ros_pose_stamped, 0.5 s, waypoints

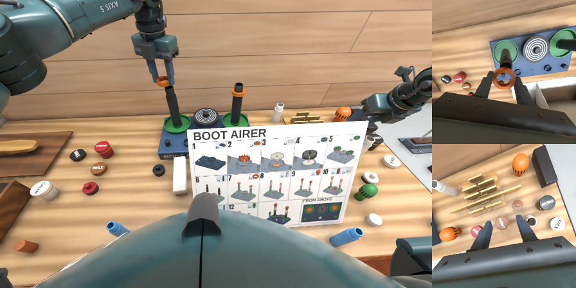R 498 -498 161, 42 -3 -91, -11 -99 -1, 52. L 614 129 259, 0 1 -100, -38 -93 -1, 44. Base. Head -3 49. Camera 107 -5 530, 65 -4 -76, -6 -100 0
right_pose: {position: {x: 0.4976, y: -0.4984, z: 0.1608}, orientation: {x: 0.975, y: -0.055, z: 0.214, w: 0.005}}
right_gripper: {position: 0.0516}
left_pose: {position: {x: 0.6142, y: 0.1289, z: 0.2588}, orientation: {x: -0.981, y: 0.193, z: 0.002, w: 0.005}}
left_gripper: {position: 0.0440}
base: {forward: 0.0000, left: 0.0000, turn_left: 0.000}
head: {pan: -0.059, tilt: 0.860}

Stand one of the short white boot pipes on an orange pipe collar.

right_pose: {position: {x: 0.4753, y: -0.5640, z: 0.1248}, orientation: {x: 0.964, y: -0.097, z: 0.248, w: 0.019}}
left_pose: {position: {x: 0.6167, y: 0.1280, z: 0.2572}, orientation: {x: -0.981, y: 0.193, z: 0.002, w: 0.003}}
left_gripper: {position: 0.0393}
base: {forward: 0.0001, left: 0.0000, turn_left: 0.000}
head: {pan: -0.060, tilt: 0.859}
